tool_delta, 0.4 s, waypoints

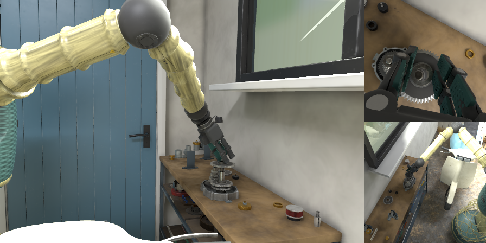R 171 238 1131, 52 81 26, 45 0 -90, 37. Base. Camera 401, 0 9 100, 100 -2 0

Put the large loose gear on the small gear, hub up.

R496497503501501499489 B500500500
